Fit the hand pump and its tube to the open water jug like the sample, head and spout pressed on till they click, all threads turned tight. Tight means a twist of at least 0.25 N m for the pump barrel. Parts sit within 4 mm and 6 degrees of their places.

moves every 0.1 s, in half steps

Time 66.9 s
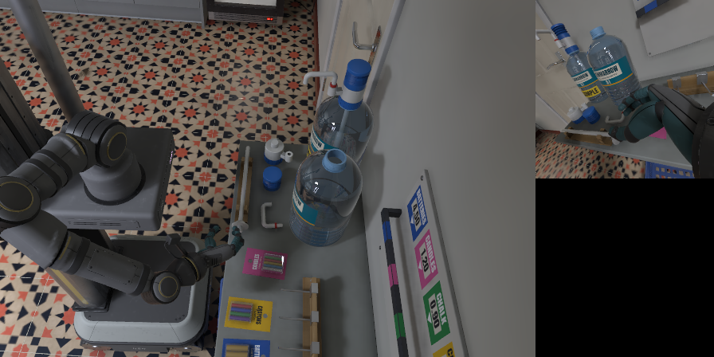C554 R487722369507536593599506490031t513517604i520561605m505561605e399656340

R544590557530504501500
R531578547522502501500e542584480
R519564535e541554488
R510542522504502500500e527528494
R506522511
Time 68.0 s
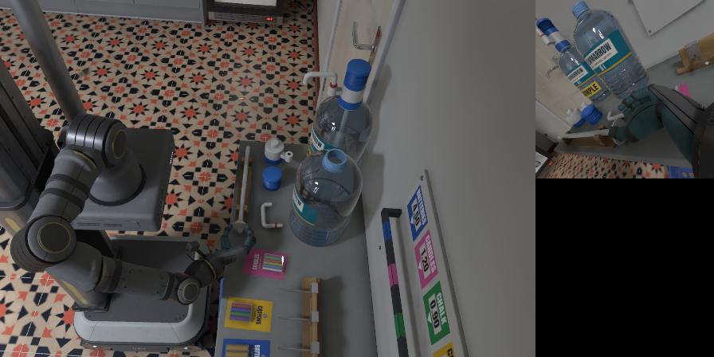C554 R493738379508521597599508490031t513517604i520561605m505561605e408674335

R501522507
R501532512e516514498
R501534513e528508497
R501532512e532504497
R502524510e527500494
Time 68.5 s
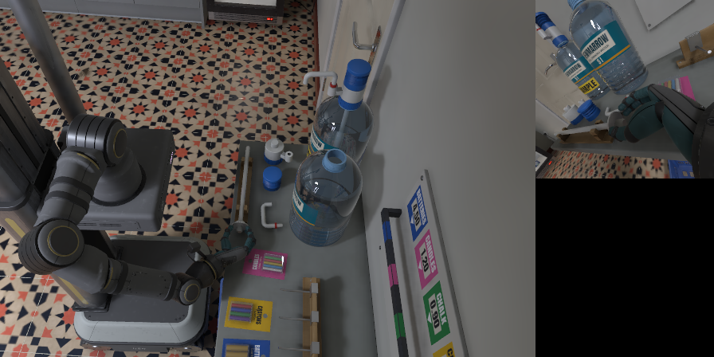C554 R493743381508521597599508490031t513517604i520561605m505561605e411676335

R502516505e518500499
hold
hold
hold
hold
Rt500503500i500497500m500497500
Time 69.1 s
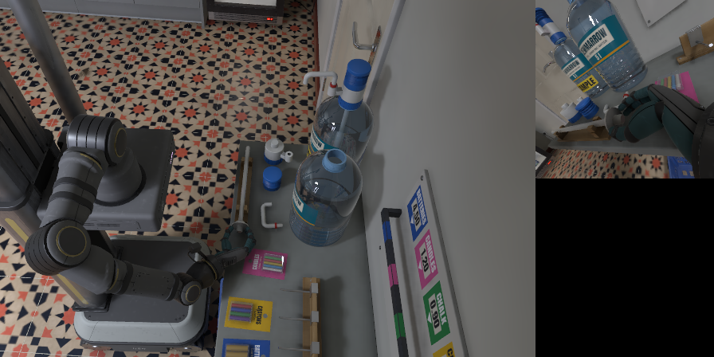C554 R493745382508521597599508490031t513517604i520561605m505561605e413676334

Rt500505500i500495500m500495500
Ri500495500m500495500
Rt500504500i500495500m500495500
Rt500504500i500495500m500495500
Rt500504500i500495500m500495500
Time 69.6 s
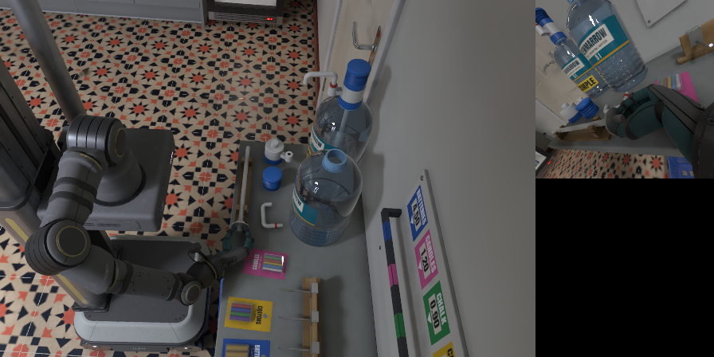C554 R493745382508521597599508490018t513523604i520554605m505554605e413676334

Rt499504500i500495500m500494500
Rt499504500i500495500m500494500
Rt499500500i500494500m500499500
Ri500494500m500500499
Rt500507498i500498499m500495498
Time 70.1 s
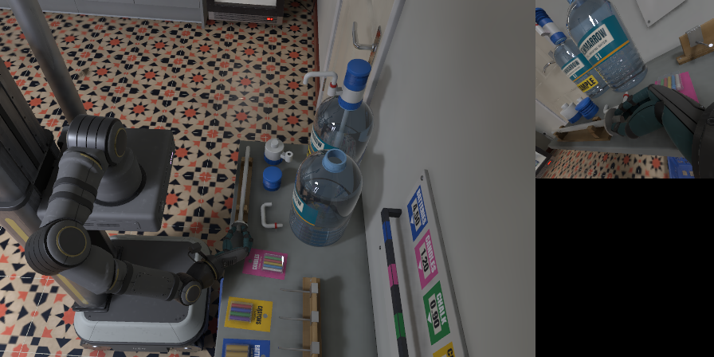C554 R494745382509521597599508490012t513525605i520548606m506550606e413676334

Rt501515495i499495497m499491496
R501498503t502518494i498494496m499490496
R501482503t502516495
R502460501497500501500
R500432500495502502500i499493498
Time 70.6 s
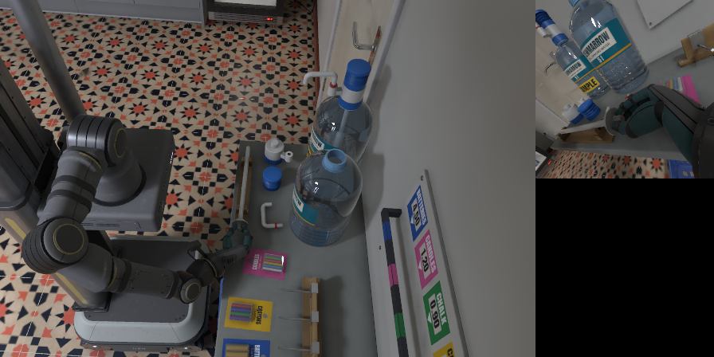C554 R494742382508522597599508490008t513527604i520548605m505548605e413675335

R500406500490502502500t501515495
R501382503484504502500t501517494i498492497
R500366504477506503500t501519493i498491496m500491495e463362543
R501356507472506503500t501521492i498490496m500490495e463350562
R500354511470508504500e463340587
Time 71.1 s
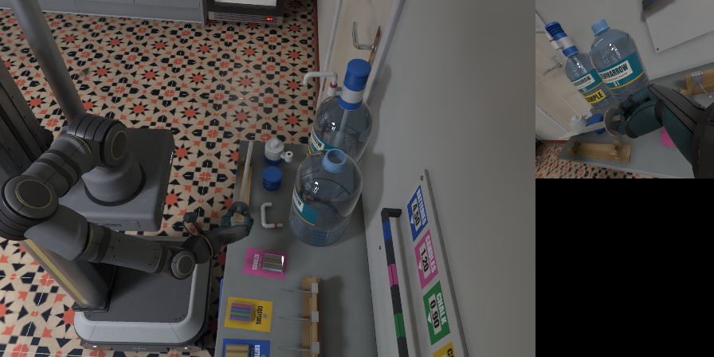C554 R494718382512535593599507485008t513527604i521547605m506548605e406652340

R501354512467508505500e464344613
R502354514465510504500e468350639
R504354515464510506500e471366662
R505356518464510506500e465396666
R507358519464510506500e454434650
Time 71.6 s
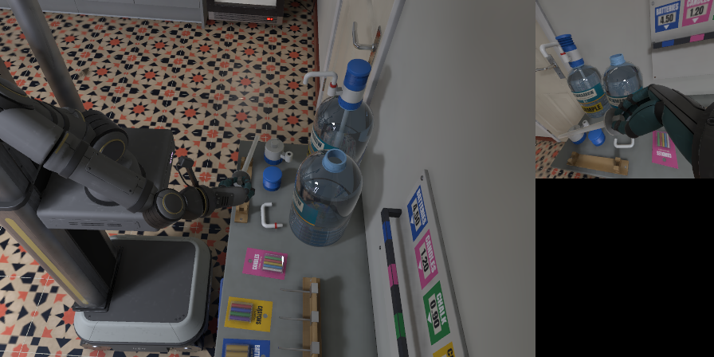C554 R494691384516556581597506477008t513527604i521547605m506548605e398622368

R509360519465510504500
R512356517463512503500
R514352517463512503500
R519350517462514502500
R520352520462512502500
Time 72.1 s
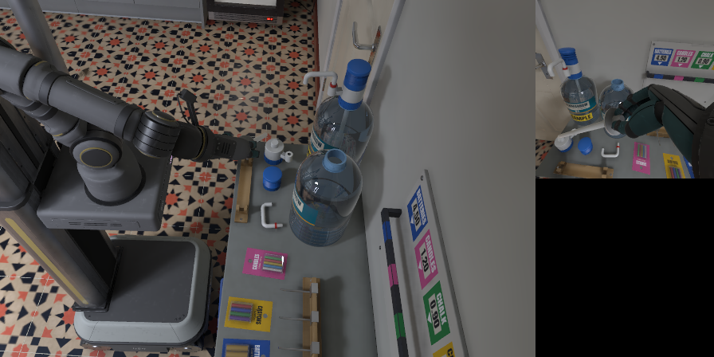C554 R496663387520575563595502468008t513527604i521547605m506548605e389618390

R523352521461514500500
R525354522461514500500
R530356522461514500500
R534358522458514501500
R540362523456514500500
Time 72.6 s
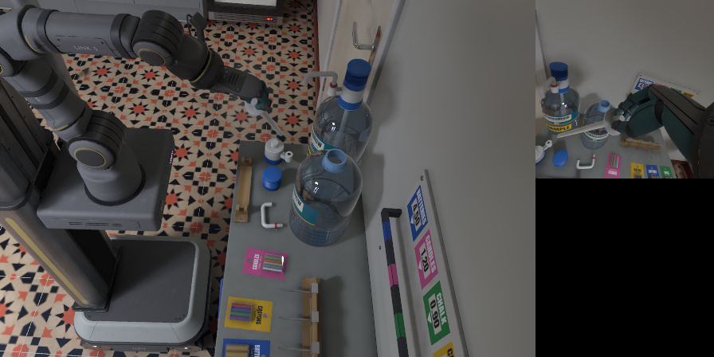C554 R502632390524591534591491460008t513527604i521547605m506548605e392616400

R547366523457516498500
R552374521456516496500
R557382519458516496500
R558396517459516495500
R559412516463514494500
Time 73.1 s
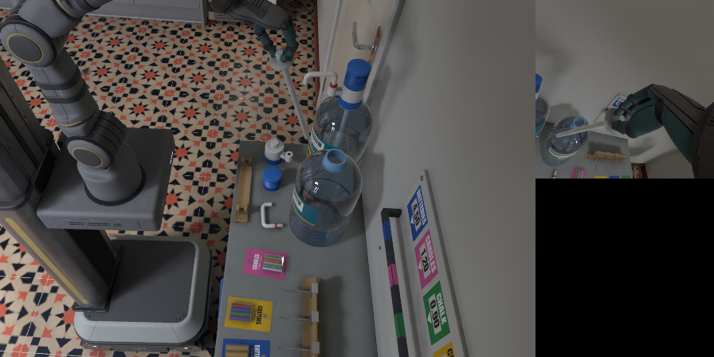C554 R512608394528596502586476455008t513527604i521547605m506548605e407612402

R555430514468512494500
R551446510471510496500
R543474506477508496500
R535496505484504497500
R523506502
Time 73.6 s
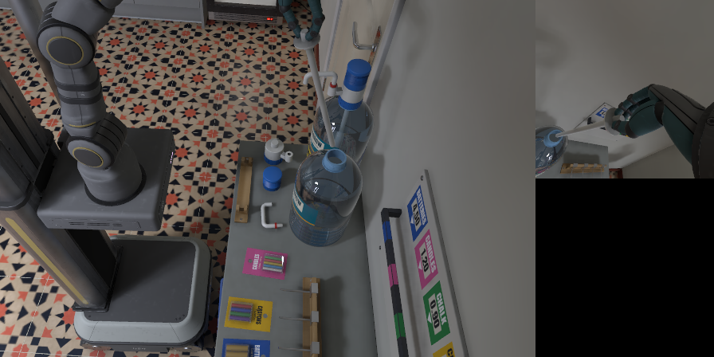C554 R521601396530594484583466455008t513527604i521547605m506548605e421612402

hold
hold
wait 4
R502500496
hold
R502500496500502500500
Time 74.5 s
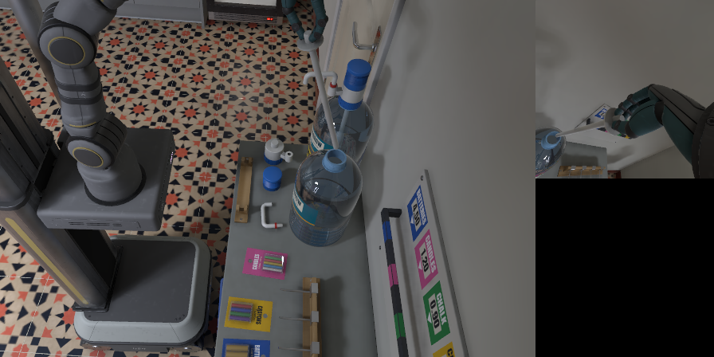C554 R522601395530594483583465455008t513527604i521547605m506548605e422612402

hold
hold
hold
R503516499
R505534498500498500500
R514552498499494502500
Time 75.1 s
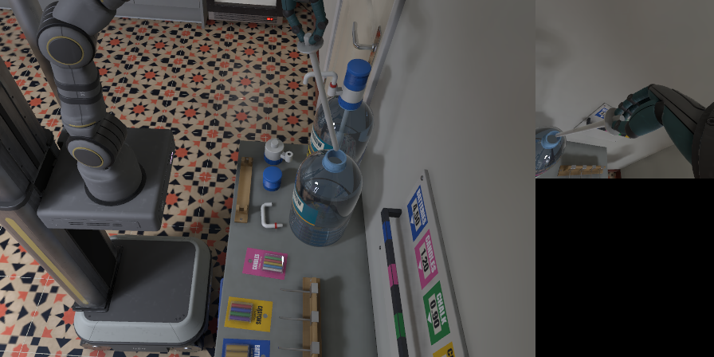C554 R522603395530594483582465455008t513528604i521547605m506548605e421611402

R526564496498488505500
R542574495493476510500
R555582494492468514500
R560586494489460515500
R560588494491458516500
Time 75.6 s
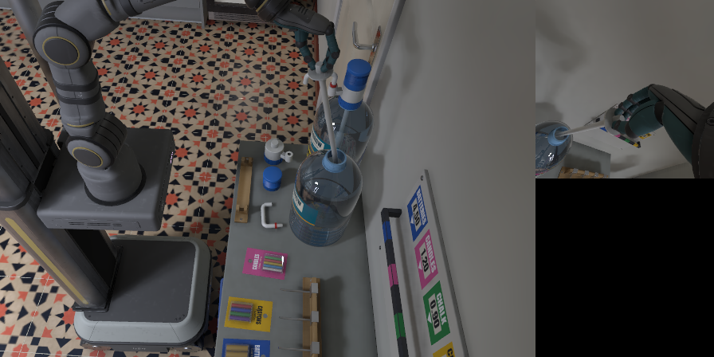C554 R530618395527595483590469470008t513528604i521547605m506548605e421611401

R555590494491456516500
R551590494493456516500
R548592495493454516500
R545594494493454515500
R540596494495454515500
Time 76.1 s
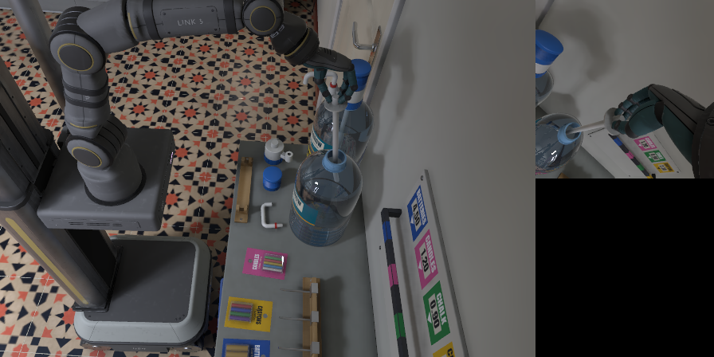C554 R540636394520597485598480502008t513528604i521547605m506548605e429613399

R535596496495456515500
R530596496497456516500
R526596496498456514500
R520592496498458514500
R515586496499460513500
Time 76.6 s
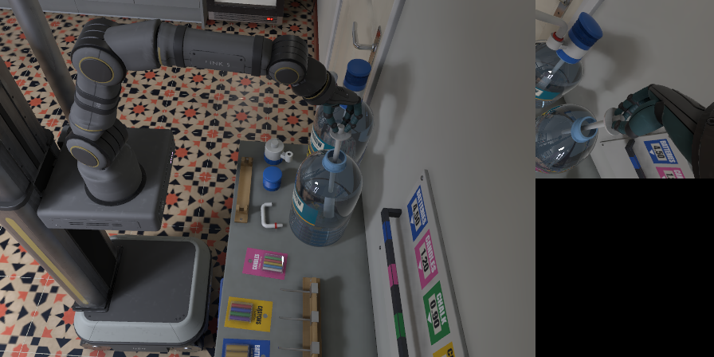C554 R546656394514598487594490532008t513527604i521547605m506548605e438615395

R510576498500464511500
R507568499500468509500
R503560499502472505500
R501552498501478503500
R500542500
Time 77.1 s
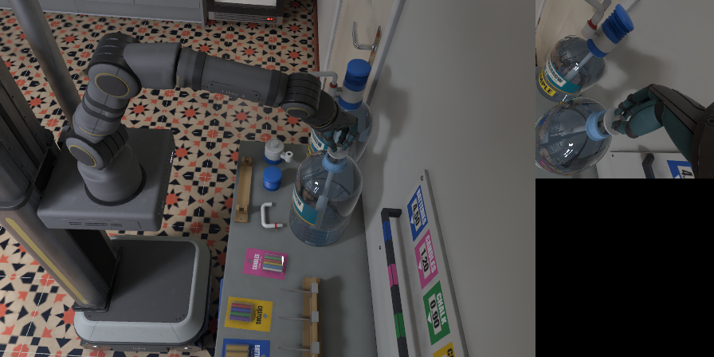C554 R547670394511599490585495552008t513527604i521547605m506548605e444618391

R501532498
hold
R500510500500498500500
Rt502522491i497490496m499491496
hold
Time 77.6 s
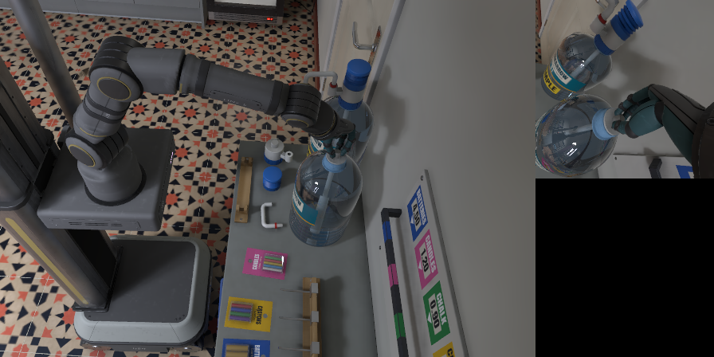C554 R547674394512599490584495554007t513528604i521547605m506548605e444619390

hold
R501502498t501516494i497492497m499493497
Rt500505499i499497499m500497499
Rt500499500i501500500m500501500
R501498498t500499500i501501500
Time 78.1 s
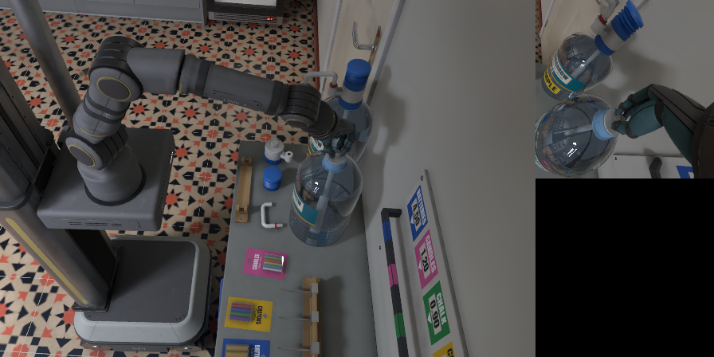C554 R547674394512599490584495554010t513526605i521548605m506549606e444619390

R500484500t500499500i500502500m500502500
R499468502500498500500t500498500i500503500m500502500
R491460516499490502500t500495500i500507500m500507500
R482468531501480503500t500490500i500512500m500512500
R473498551500468504500t500486500i499516500m500515500
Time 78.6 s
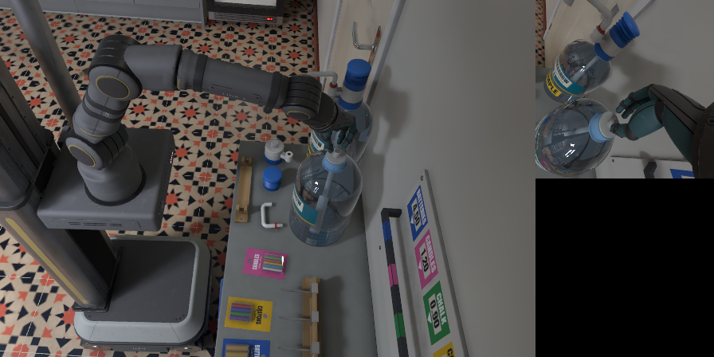C554 R547670395511599491582496557019t513523605i521553605m506554606e444618390

R465530563502460505500t500483500i499518500m500517499
R461558572502454505500t500482500i499518500m500517499
R457570575502452505500t500484500i500515500m500515500
R457578577502452505500t500491500m500510500
R459580576501452507500
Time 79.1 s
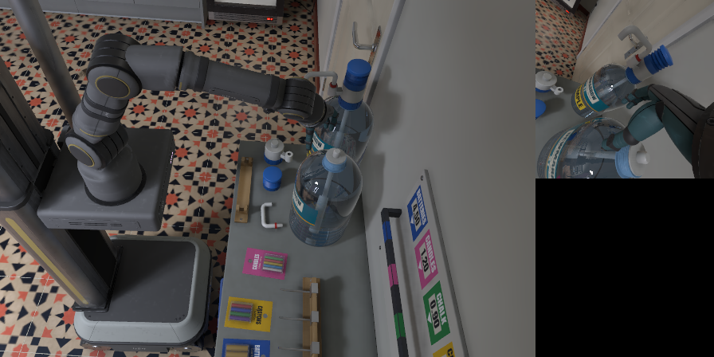C554 R538679410510599495560498580071t513497605i520580606m506580606e443618390

R459582576501452507500
R460584574501450507500
R459584576502450505500
R460586574502450505500
R462586575501452507500
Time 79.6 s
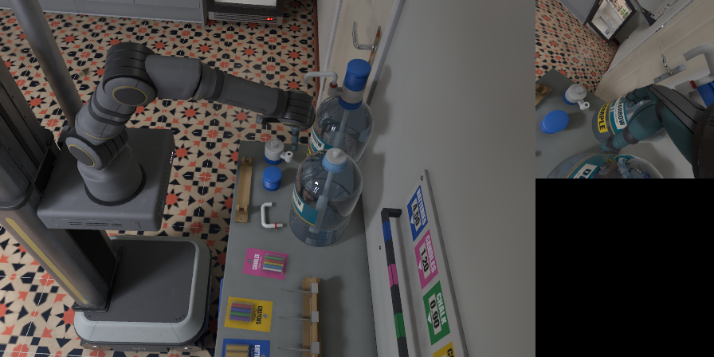C554 R531694424507600498533500594072t513497605i520581606m506582605e449622389

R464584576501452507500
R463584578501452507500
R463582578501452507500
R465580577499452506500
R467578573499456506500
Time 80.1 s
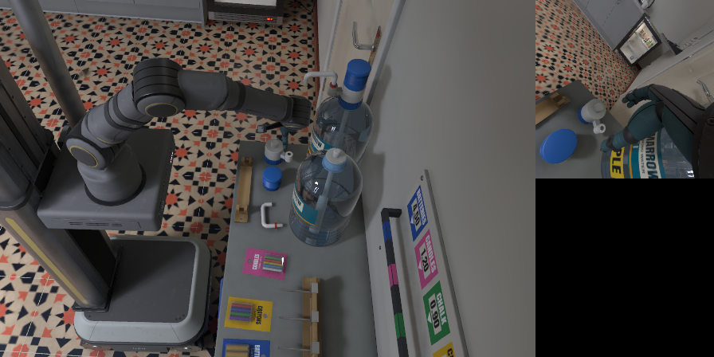C554 R523711439503600500500500600072t513497605i520581606m506582605e460630390

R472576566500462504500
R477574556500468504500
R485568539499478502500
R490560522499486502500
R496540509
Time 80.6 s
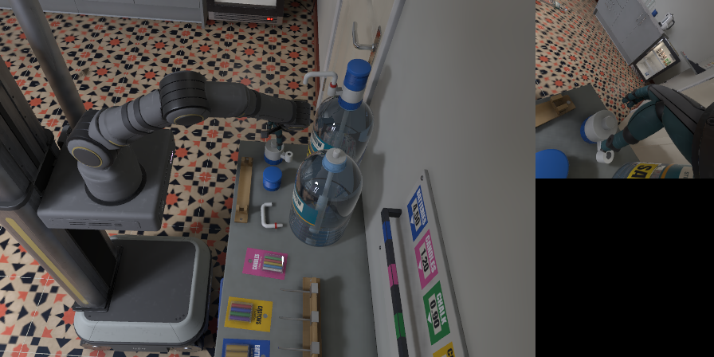C554 R518728451500600500476500597072t513497605i520581606m506582605e469639394

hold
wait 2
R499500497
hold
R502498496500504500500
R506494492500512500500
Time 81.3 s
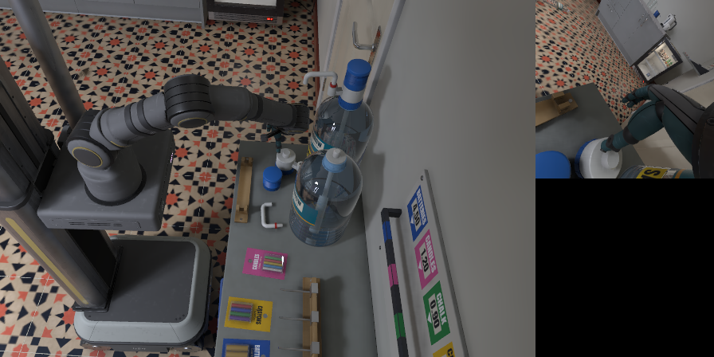C554 R517730451500600500475500597072t513497605i520581606m506582605e470641394

R513488486501522498500
R518484480501532498500
R520480474500540500500
R524478471500546500500
R525478469500548500500
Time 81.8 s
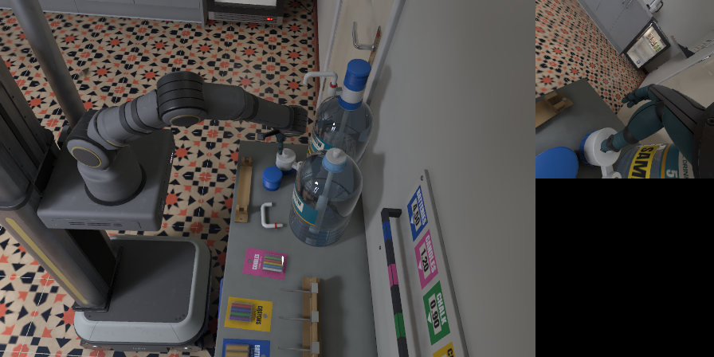C554 R521727448500600500497500600072t513497605i520581606m506582605e467637392

R526478472501548498500
R524484471501544498500
R522492475500540500500
R515510481500532500500
R510530487500520500500
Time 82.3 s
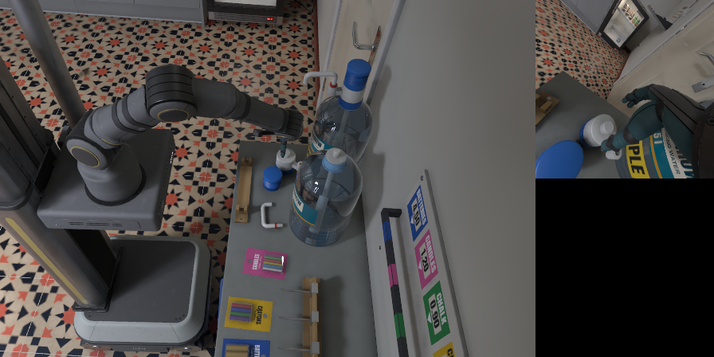C554 R525725443500600500526500596072t513497605i520581606m506582605e463633391

R505536494
R502528496500504500500
hold
hold
R501500498
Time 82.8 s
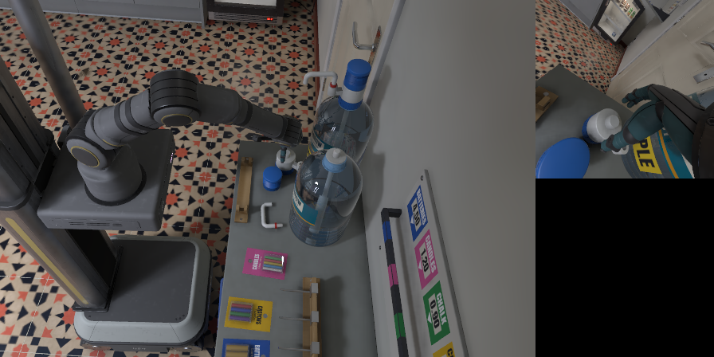C554 R526730442500600500531500595072t513497605i520581606m506582605e465635390

hold
R501500498
R501512498
R501526498
R503540499
R502544501
R500540500
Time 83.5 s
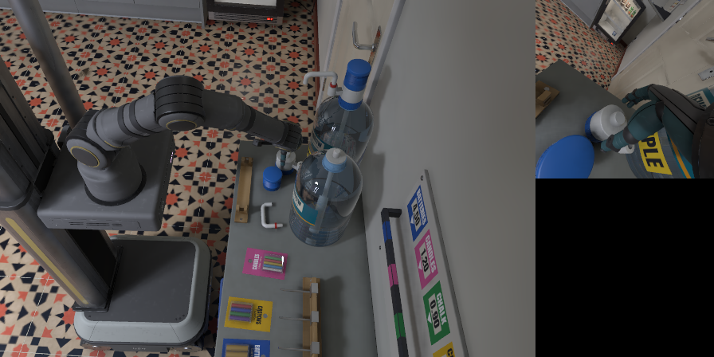C554 R526735442500600500531500595072t513497605i520581606m506582605e467638389

R500530500
R498518499
hold
hold
R501500498
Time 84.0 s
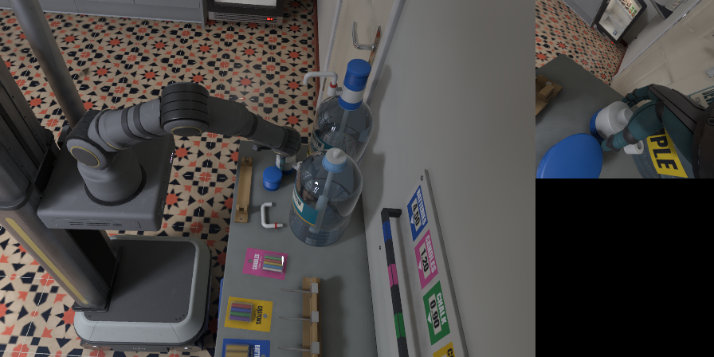C554 R526739442500600500531500595072t513497605i520581606m506582605e469641389

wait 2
Rt500504500i500496500m500495500
hold
Ri500496500m500495500
Rt500503500i500496500m500495500
Rt500503500i500496500m500495500
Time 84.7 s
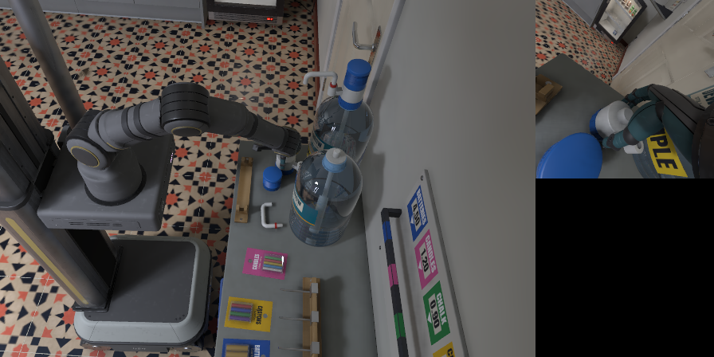C554 R526739442500600500531500595063t513501605i520576606m506576605e469641389

Rt500503500i500496500m500495500
Rt500503500i500496500m500495500
Rt499503500i500496500m500495500
Rt499503500i500496500m500495500
Rt500498500i500496500m499500500
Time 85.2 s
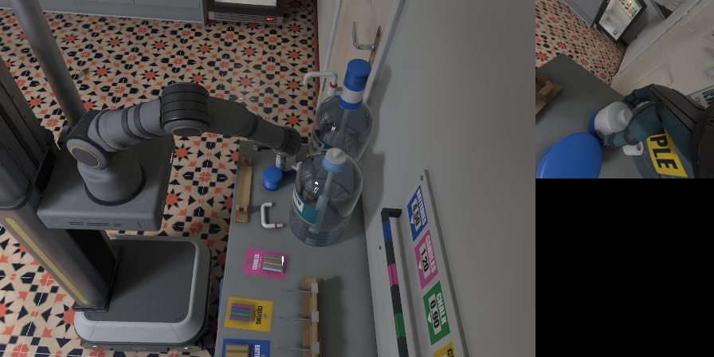C554 R526739442500600500531500595054t513504605i520571606m506570605e469641389

Ri500495500m500501500
Rt500503500i499499500m500498500
Rt500513500i499497500m500493499
Rt501521498i499494499m500490498
R500488500t501520498i499492499
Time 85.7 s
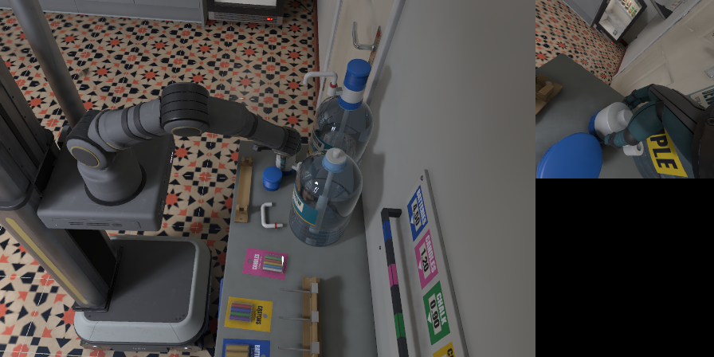C554 R526739442500600500531500595050t513506605i520569606m505569605e469641389

R500472500t501520498i499490499m500489498
R498446495502506501500
R496420489502516501500
R494398480502528501500
R492384474500538500500
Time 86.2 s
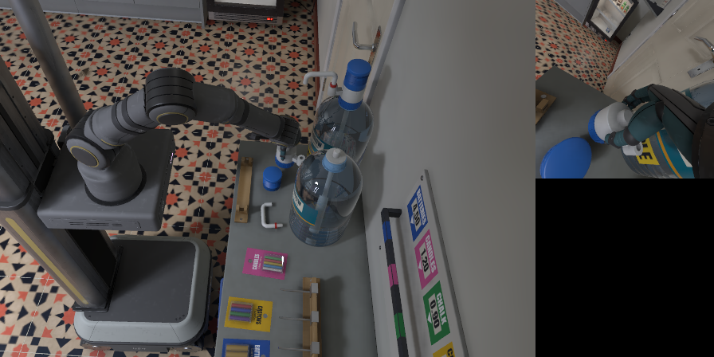C554 R526726440500600501540500592050t513506605i520568605m505568606e463633389

R492380468500544500500
R493380466500546500500
R496382461500548500500
R499384458500548500500
R502386457500548500500
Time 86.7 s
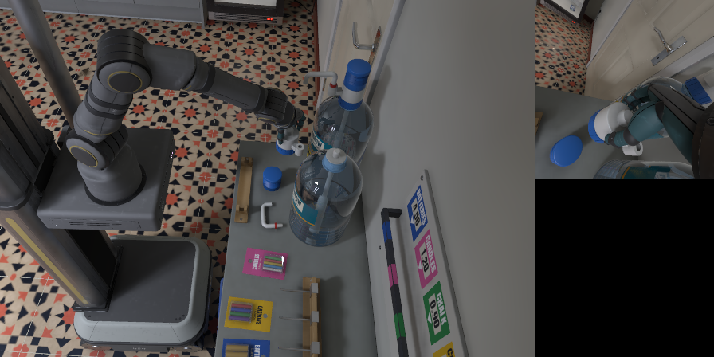C554 R525703433500600500567499574050t513506605i520568605m505568606e445619394

R507388455500548500500
R513390451500548500500
R520394445502550501500
R527396440502550501500
R533400436500550500500
